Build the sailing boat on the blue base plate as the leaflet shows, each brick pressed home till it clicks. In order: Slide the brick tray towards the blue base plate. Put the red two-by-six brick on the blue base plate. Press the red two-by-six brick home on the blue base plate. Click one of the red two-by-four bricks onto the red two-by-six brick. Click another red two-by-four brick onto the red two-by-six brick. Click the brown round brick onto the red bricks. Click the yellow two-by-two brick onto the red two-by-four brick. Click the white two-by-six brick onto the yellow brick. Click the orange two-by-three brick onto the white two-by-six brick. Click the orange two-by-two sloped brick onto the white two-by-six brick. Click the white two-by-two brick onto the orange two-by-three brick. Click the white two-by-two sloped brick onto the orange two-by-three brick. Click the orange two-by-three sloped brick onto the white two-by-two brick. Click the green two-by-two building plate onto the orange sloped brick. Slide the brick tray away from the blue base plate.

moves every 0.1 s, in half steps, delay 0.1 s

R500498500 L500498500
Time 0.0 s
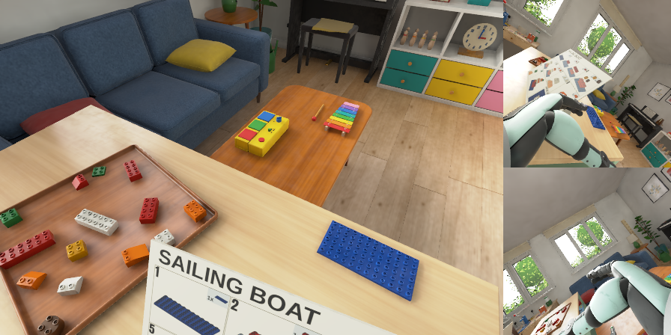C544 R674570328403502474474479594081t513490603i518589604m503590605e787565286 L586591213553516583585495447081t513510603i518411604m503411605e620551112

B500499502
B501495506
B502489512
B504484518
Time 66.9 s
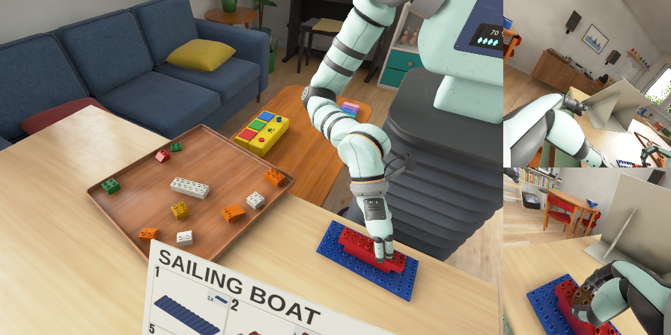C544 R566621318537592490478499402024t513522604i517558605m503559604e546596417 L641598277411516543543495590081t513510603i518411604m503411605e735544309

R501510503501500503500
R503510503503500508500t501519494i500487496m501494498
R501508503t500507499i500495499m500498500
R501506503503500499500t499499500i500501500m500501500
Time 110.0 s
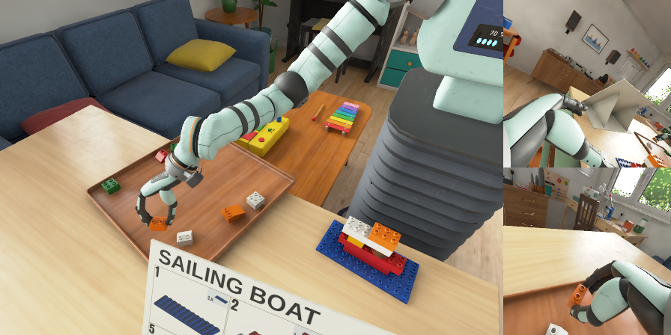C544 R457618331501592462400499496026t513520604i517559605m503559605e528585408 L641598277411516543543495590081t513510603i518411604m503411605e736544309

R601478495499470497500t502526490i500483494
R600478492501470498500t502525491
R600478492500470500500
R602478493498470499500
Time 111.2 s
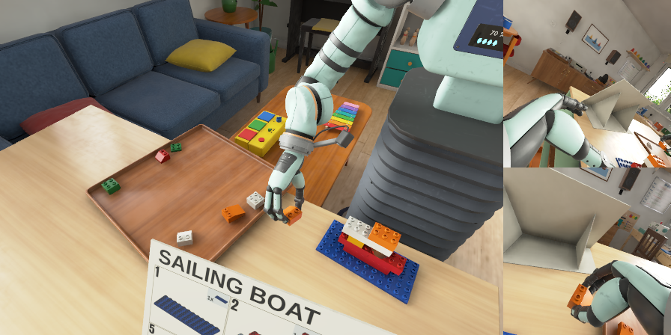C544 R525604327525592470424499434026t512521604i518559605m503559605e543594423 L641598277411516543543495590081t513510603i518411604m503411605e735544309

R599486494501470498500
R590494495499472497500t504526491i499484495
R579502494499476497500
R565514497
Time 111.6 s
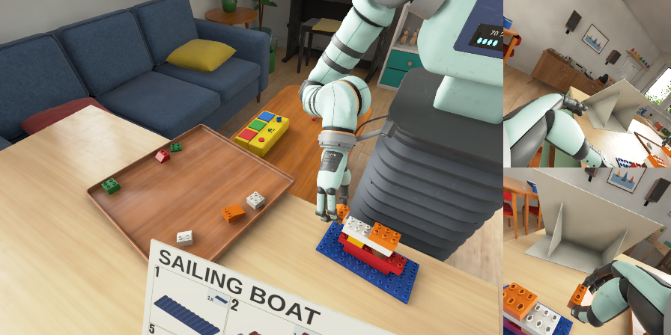C544 R548603325531592477441500419026t513520604i518559605m503559605e547596421 L641598277411516543543495590081t513510603i518411604m503411605e735544309

R547524499500496500500
R526526501500498500500t503523492i500485496m501493498
R512522503t502517495i500489497m501495499
R503512503
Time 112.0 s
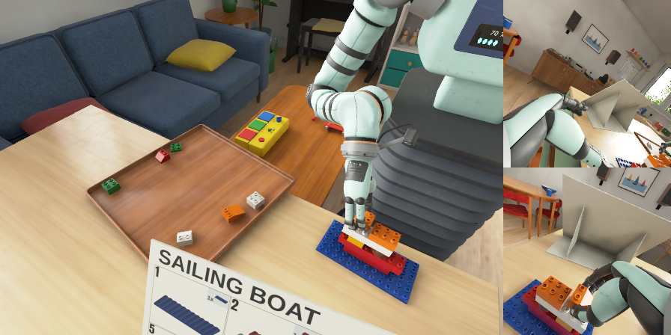C544 R555608325532592478443500418026t513520604i518559605m504559605e551597423 L641598277411516543543495590081t513510603i518411604m503411605e735544309

hold
R499498502
hold
hold
R504500502500502500500
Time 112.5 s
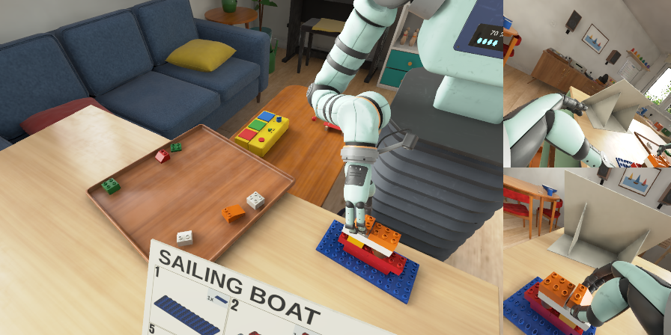C544 R555609325532592478443500418027t513520604i518559605m504560605e551597423 L641598277411516543543495590081t513510603i518411604m503411605e735544309

R504502500502506501500
R502502501
R502502501
R499502502
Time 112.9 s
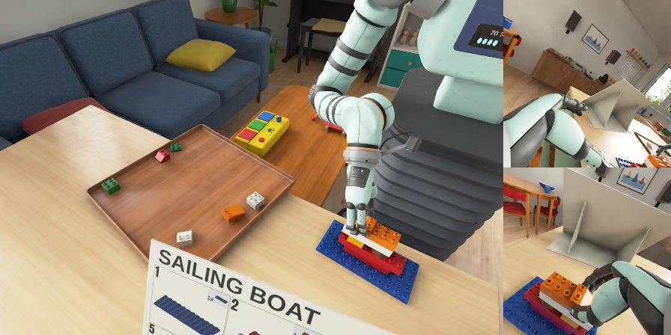C544 R556610324531592478441500419027t513520604i518559605m504560605e553598422 L641598277411516543543495590081t513510603i518411604m503411605e735544309

R499500502
hold
R501498503
hold
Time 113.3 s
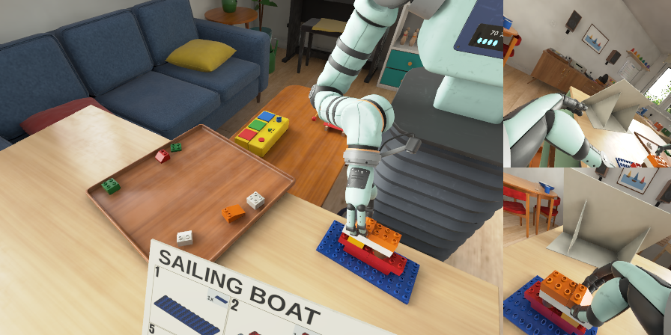C544 R556611324531592478441500419027t513520604i518559605m504560605e553598422 L641598277411516543543495590081t513510603i518411604m503411605e735544309

R500498504
hold
R498498504
hold
R497498501
R497500501
R499502502
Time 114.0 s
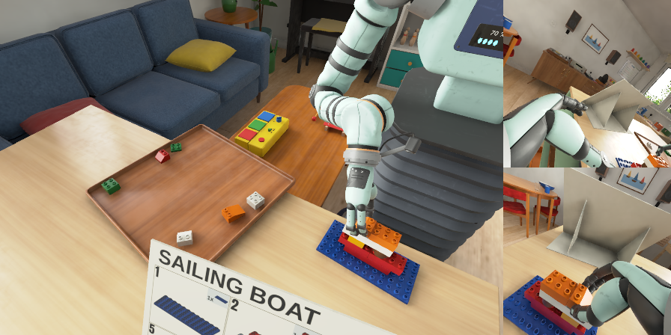C544 R556611324531592478441500419027t513520604i518559605m504560605e553598422 L641598277411516543543495590081t513510603i518411604m503411605e735544309

R501506503t502519494i499487497m500494498
R498510504499500497500t502522493i499486496m500493498
R498514504497500497500t502524491i499484495m500492497
R498512504t502525491i499482495m500491497
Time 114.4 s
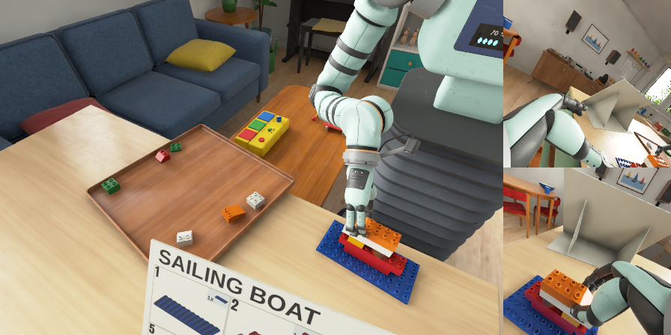C544 R556612324532592477441500419026t514521604i518559605m504560605e553597424 L641598277411515543543495590081t513510603i518411604m503411605e735544309

R501510503501500503500i499483495
R502508501504500506500t501519494i499487496m500493498
Rt500506499i500495499m500498500
R499506502503500499500t500499500i500501500m500501500
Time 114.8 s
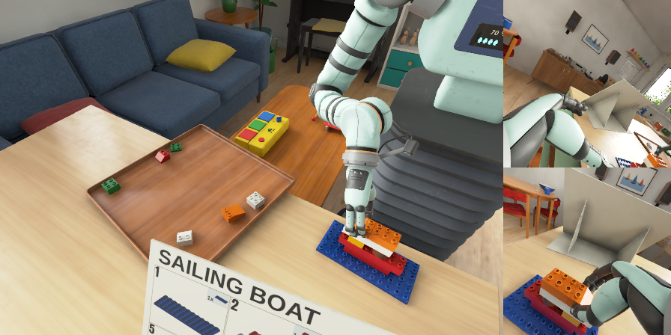C544 R556612324530593477441499419026t514521604i518559605m504560604e553598423 L641598277411516543543495590081t513510603i518411604m503411605e735544309

Rt500499500
R499502502t500498500i500502500m500502500
R501494503t500498500i500502500m500502500
R501490503t500495500i500505500m500505500
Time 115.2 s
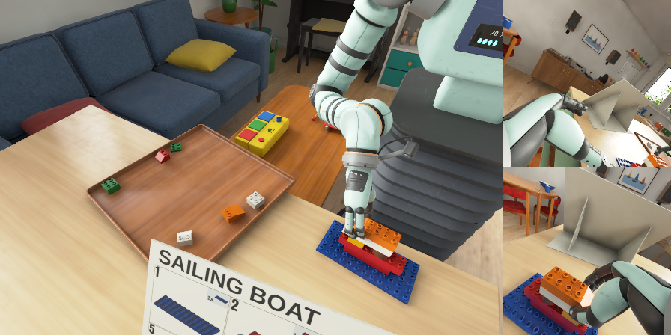C544 R556613324530593478441500419031t514518604i518562605m504562605e553598423 L641598277411516543543495590081t513510603i518411604m503411605e735544309

Rt499494500
Rm499503500
hold
hold
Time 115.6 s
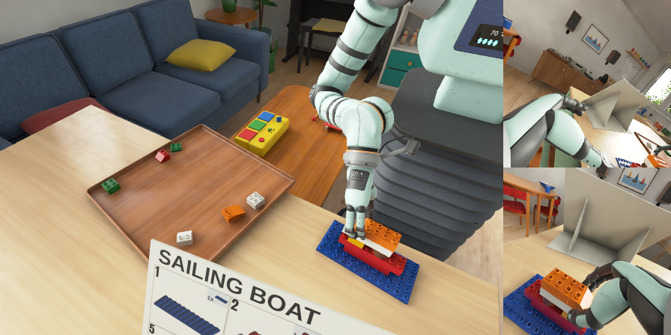C544 R556612324530593478441500419041t514512604i518566605m504566605e553598423 L641598277411516543543495590081t513510603i518411604m503411605e735544309

hold
Rt499500501
R498496504
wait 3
R492478507
R483462512
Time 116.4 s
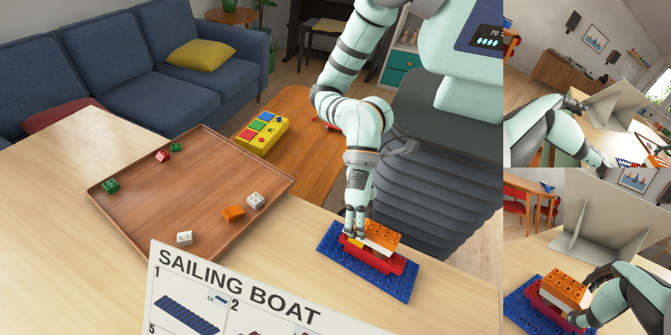C544 R555611325530593478441500419041t513512605i518566605m503566605e553597423 L641598277411516543543495590081t513510603i518411604m503411605e735544309

R465462524499502497500
R447472535499506497500
R431488546499508497500
R422502552499508497500
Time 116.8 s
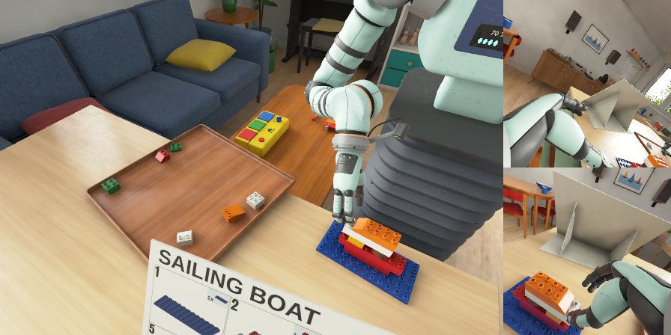C544 R544605332531592476438501421041t513512605i518566605m503566605e548595429 L641598277411515543543495590081t513510603i518411604m503411605e735544309

R419512553498508499500
R420518552496508498500
R422522552496510498500
R422524551498510499500
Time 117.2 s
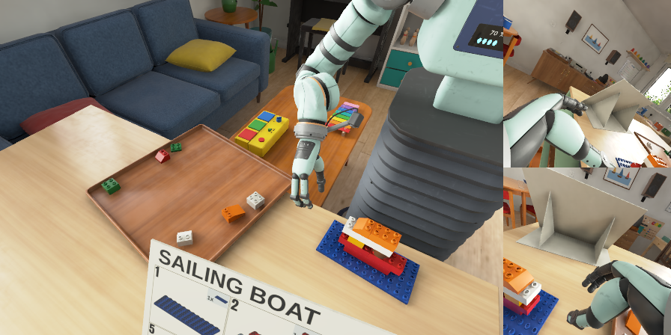C544 R526609343531591472433500425041t513512605i518566605m503566605e543589442 L641598277411516543543495590081t513510603i518411604m503411605e735544309

R425526550499510497500
R428528547499510497500
R435530543498508499500
R444532536498506499500
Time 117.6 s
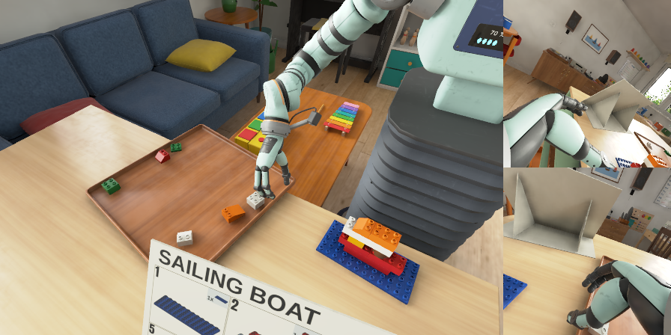C544 R510616353531590469429501430041t513512605i518566605m503566605e541584450 L641598277411516543543495590081t513510603i518411604m503411605e735544309

R459534528
R474534519499502502500
R488520512499502502500
R498504505
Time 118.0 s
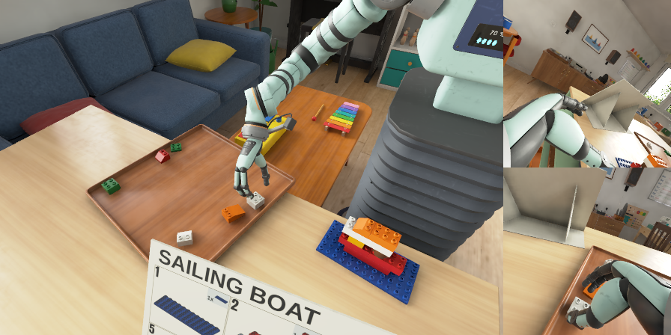C544 R503623357531590468427500431041t513512605i518566605m503566605e542583452 L641598277411516543543495590081t513510603i518411604m503411605e735544309

hold
hold
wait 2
R501498498
hold
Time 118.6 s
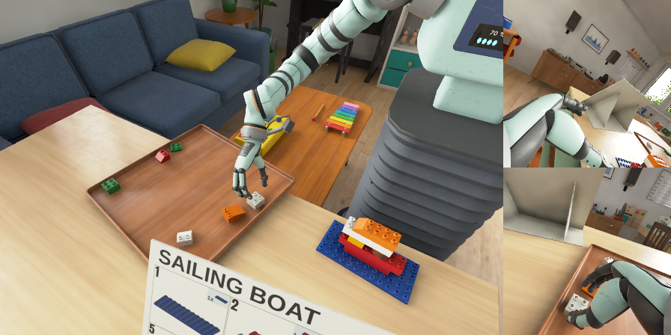C544 R503623357530590468427500432041t513512605i518566605m503566605e542583451 L641598277411516543543495590081t513510603i518411604m503411605e735544309

hold
hold
R502510501e509508495
R502524501e515512491
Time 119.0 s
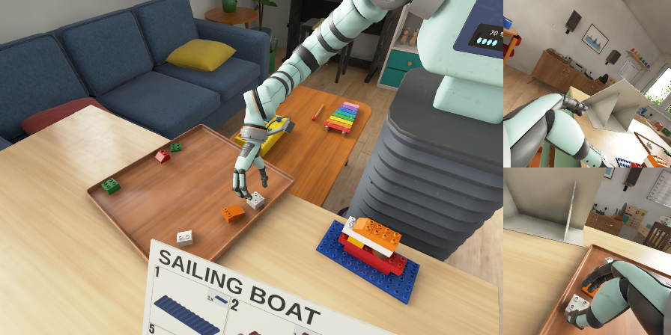C544 R503624356530590468427500431041t513512605i518566605m503566605e542584451 L641598277411516543543495590081t513510603i518411604m503411605e735544309

R501528503
R501526503t500503500i499498501m500498501
R502520501t500509500i499492501m500492501
R500512500t500512499i500488500m500488500
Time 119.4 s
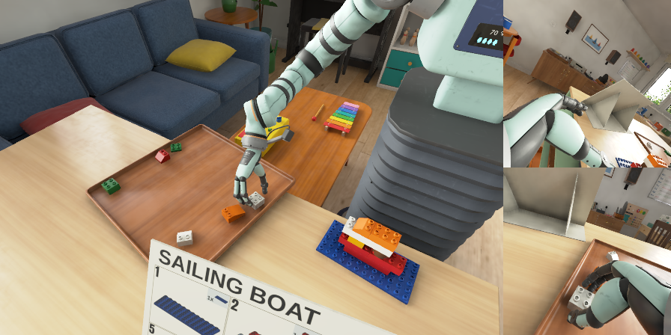C544 R504630356531590468427500431036t513515605i518564606m503564606e544586450 L641598277411516543543495590081t513510603i518411604m503411605e735544309

R499504502t500505499i500497499m500498499
R499500502t501514496i500492497m500496498
Rt502525492i499486495m500493497
Rt503529489i499481494m500490497
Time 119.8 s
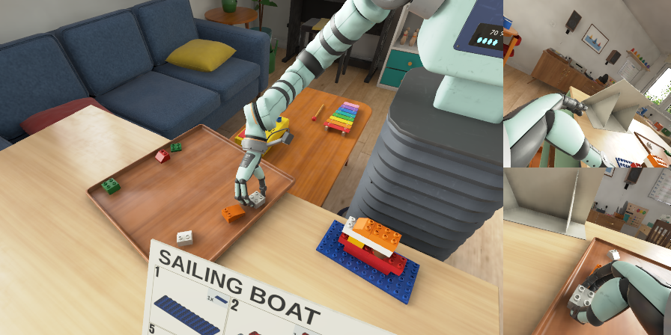C544 R503631356530590468427500431026t513521604i517559605m503560605e545586449 L641598277411516543543495590081t513510603i518411604m503411605e735544309

hold
R499496502
R499490502t502527490
R502482501m501490497
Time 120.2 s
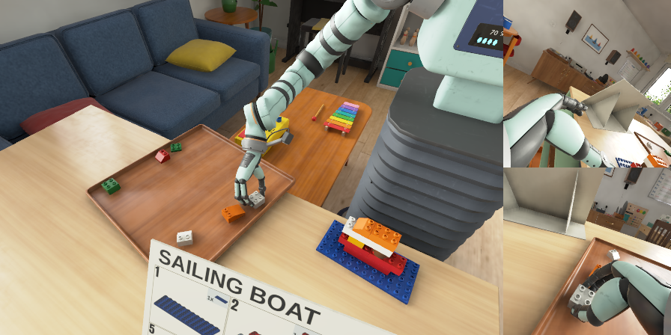C544 R503630356530590468427500432026t513521604i517559605m503560605e544586449 L641598277411516543543495590081t513510603i518411604m503411605e735544309

R502470501
R499460502
R499460502
R501464503
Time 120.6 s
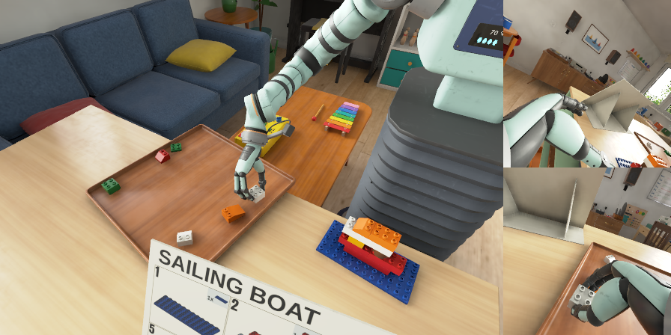C544 R503623356530590468427500432026t513521604i517559605m504560605e542584451 L641598277411516543543495590081t513510603i518411604m503411605e735544309

R501478503
hold
R500496500
hold
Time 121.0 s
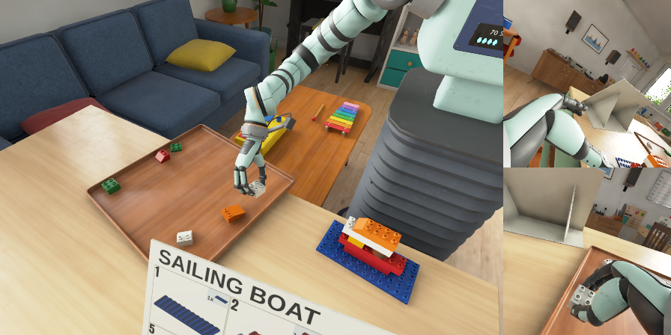C544 R503621356530590468427500432026t513521604i517559605m504560605e541583452 L641598277411516543543495590081t513510603i518411604m503411605e735544309

R504496500
R524488487500498500500
R545476472500496500500
R564468461500494500500e513520477
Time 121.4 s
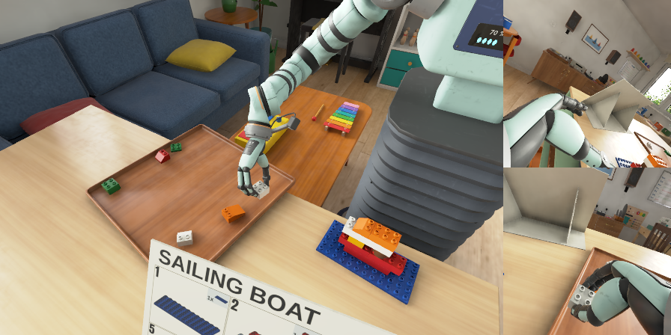C544 R509618353531590469428500431026t513521604i517559605m504560605e542584450 L641598277411516543543495590081t513510603i518411604m503411605e735544309

R574464452499492502500e514526469
R578462449499492502500e510524463
R578462449500492500500e506522457
R578462449501492498500e505522450
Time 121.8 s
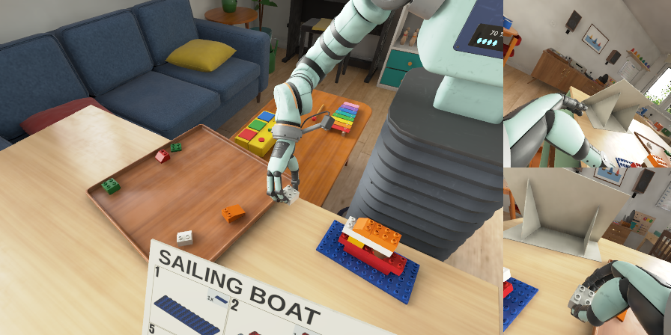C544 R526611342531590471432500427026t513521604i517559605m504560605e545590442 L641598277411516543543495590081t513510603i518411604m503411605e735544309

R579462450500492500500e508524444
R579462450500490500500e510524439
R579462450500490500500
R578464449500492500500
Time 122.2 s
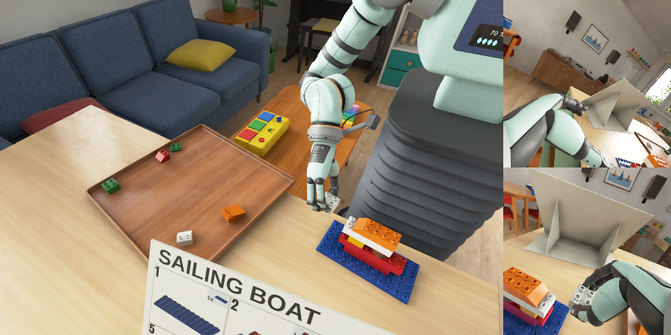C544 R544603331533591473437500422026t513521604i517559605m504560605e548595428 L641598277411516543543495590081t513510603i518411604m503411605e735544309

R577470451498492499500
R573480456498492499500
R564488461500494500500
R551502470
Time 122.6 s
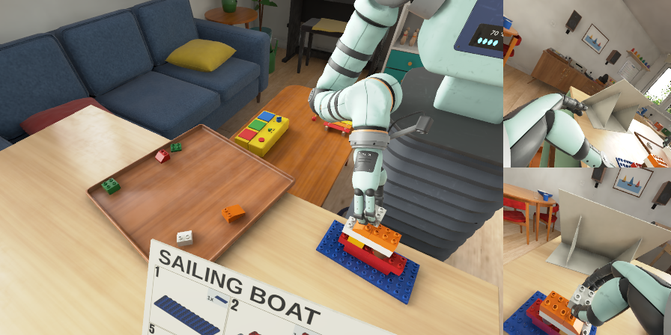C544 R560599320534591475441499419026t513521604i517559605m504560605e553598414 L641598277411516543543495590081t513510603i518411604m503411605e735544309

R539516478
R521522488
R508522497
R502512501
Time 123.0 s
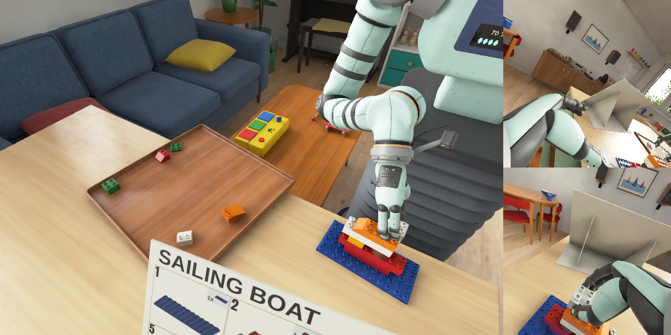C544 R565604317534591475441499419026t513521604i517559605m504560605e556599412 L641598277411516543543495590081t513510603i518411604m503411605e735544309

hold
R498498504
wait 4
R498498504
hold
hold
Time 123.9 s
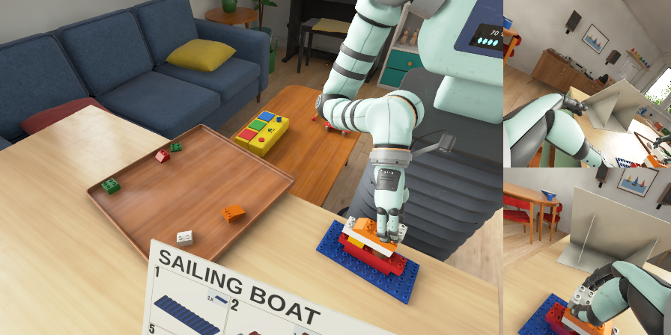C544 R565604317534591475441499419026t513521604i517559605m504560605e556599413 L641598277411516543543495590081t513510603i518411604m503411605e735544309

R500500504499500497500
R500502504
R500504504499498497500
R500504504
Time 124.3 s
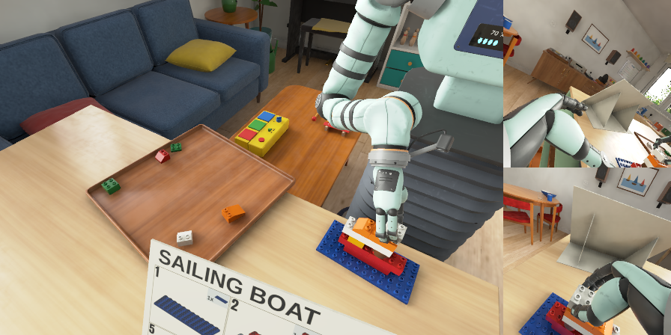C544 R565605317536590475442500419026t513521604i517559605m504560605e556599414 L641598277411516543543495590081t513510603i518411604m503411605e735544309

R499502502
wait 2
R501498503
hold
R500498504
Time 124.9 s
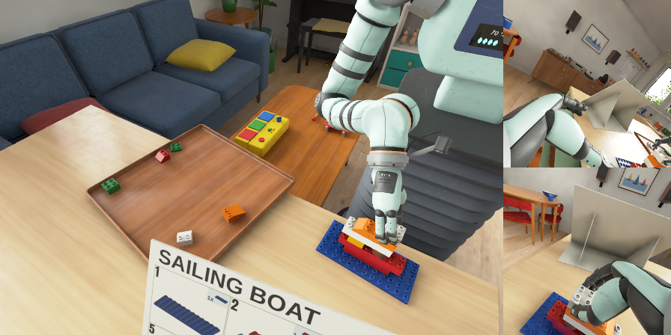C544 R566606317536590475442500419026t513521604i517559605m504560605e556599414 L641598277411516543543495590081t513510603i518411604m503411605e735544309

hold
R498496504
hold
R497498501
R499500502
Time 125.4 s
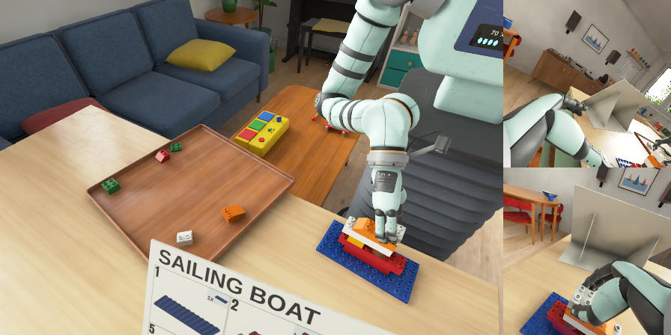C544 R565606317536590475442500419026t513521604i517559605m504560605e556599414 L641598277411516543543495590081t513510603i518411604m503411605e735544309

R501502503
R501506503498500499500
R498510504497500497500
R498512504
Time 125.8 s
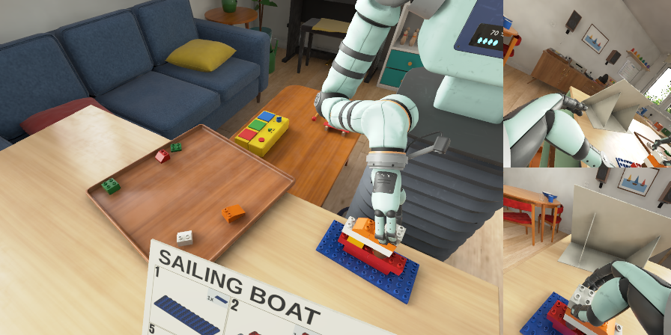C544 R565607317537589473442500419026t513521604i517559605m504560605e556599416 L641598277411516543543495590081t513510603i518411604m503411605e735544309

R498512504499500497500
R501510503501500503500
R502508501503500508500t500521493i500486496m500492497
Rt500507498i500495499m500497499
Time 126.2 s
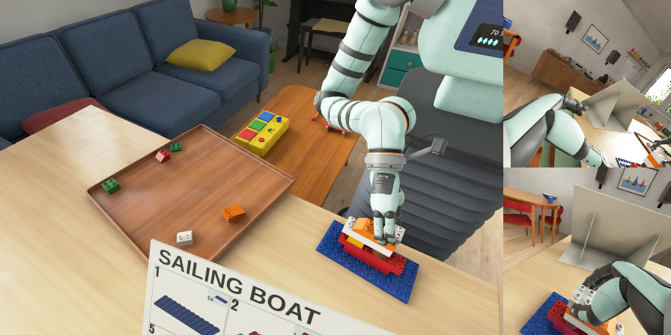C544 R565607317535590473442498419026t513521604i517559605m504560605e556599416 L641598277411516543543495590081t513510603i518411604m503411605e735544309

R499506502503500499500t500499500i500501500m500501500
R499504502t500499500
Rt499498500i499501500m500502500
R501494503t499498500i500502500m500502500
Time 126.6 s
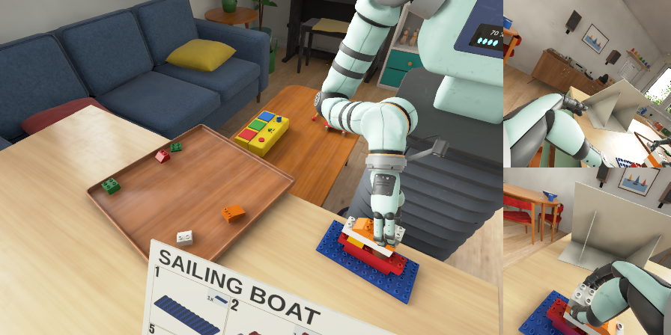C544 R565608317535590474442500418030t514519604i517561605m504561605e556599416 L641598277411516543543495590081t513510603i518411604m503411605e735544309

R501490503t499493500i500506500m500506500
Rt500493500i500507500
Ri500504500m500503500
Rt500498500i500501500
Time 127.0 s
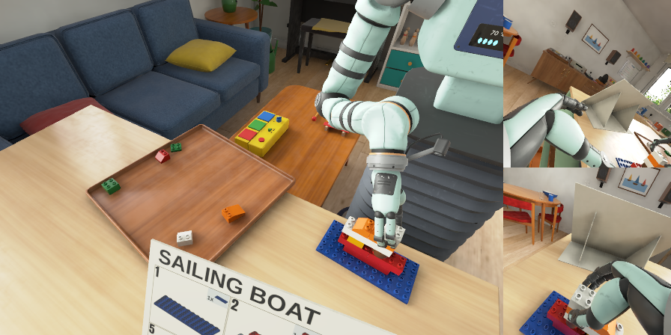C544 R566607317535590474442500419043t513512604i517568605m504567605e556599415 L641598277411516543543495590081t513510603i518411604m503411605e735544309

Ri500499500
R497492503t500499500i501500500m500501500
R489476504
R480460506500502500500
R454460510500508500500
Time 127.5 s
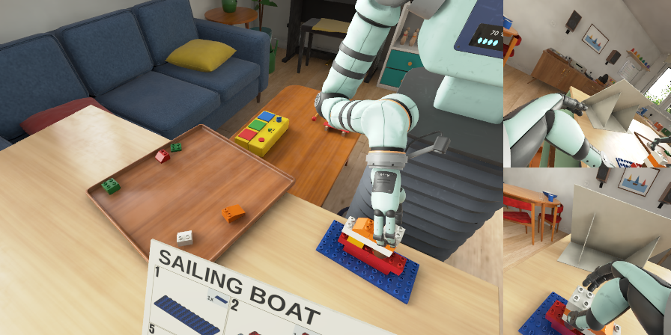C544 R564604317535590474442500419044t513511604i518567605m504567605e555599413 L641598277411516543543495590081t513510603i518411604m503411605e735544309

R428470514500514500500e470492498
R410486514502518501500i499500500
R400500516502522501500
R398510517501524503500
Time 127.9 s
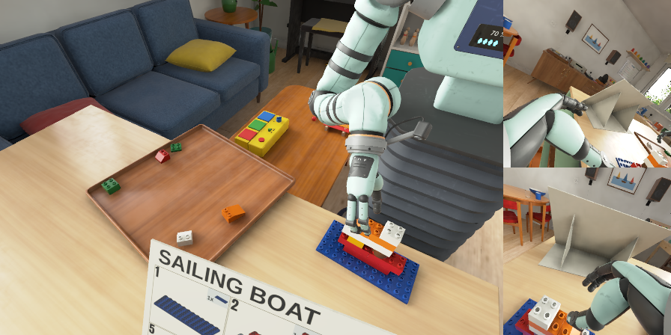C544 R544599320532590471431501427044t513511604i518568605m504568605e549597415 L641598277411516543543495590081t513510603i518411604m503411605e735544309

R400516518501522503500
R400520516501522503500
R400520516501524503500
R400520516501524503500
